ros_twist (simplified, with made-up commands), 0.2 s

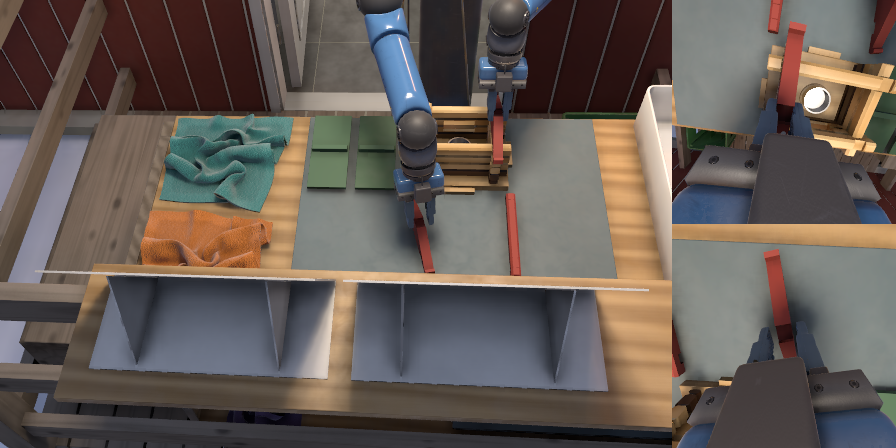R 604 -77 79, 25 5 -97, 22 -97 1, 32. L 390 86 172, 25 0 -97, 0 -100 0, 20. Base. Camera 1501 -99 1366, -56 -10 -82, -7 99 -7

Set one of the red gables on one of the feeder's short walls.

right_twist: {linear: {x: 0.001, y: 0.001, z: -0.060}, angular: {x: 0.00, y: 0.00, z: 0.00}}
right_gripper: {position: 0.032}
left_twist: {linear: {x: 0.002, y: -0.001, z: -0.026}, angular: {x: 0.00, y: 0.00, z: 0.00}}
left_gripper: {position: 0.000}
cmd_vel: {linear: {x: 0.000, y: 0.000}, angular: {z: 0.00}}
